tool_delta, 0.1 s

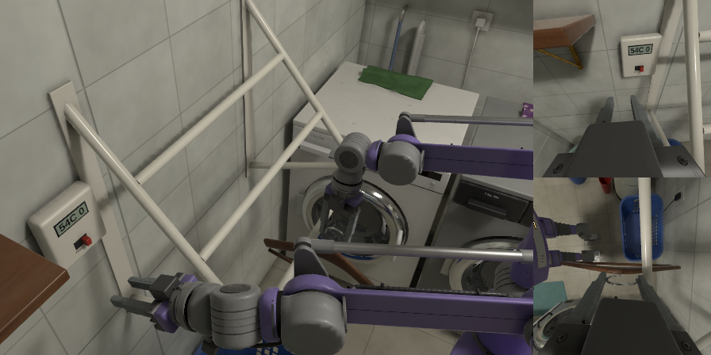R 173 834 734, -7 99 -11, -78 1 62, 57. L -225 634 430, -80 42 43, 48 0 88, 31. Camera 972, 0 66 75, 100 -1 0

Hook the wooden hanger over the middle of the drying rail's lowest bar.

R499506500499501499490 L500500500
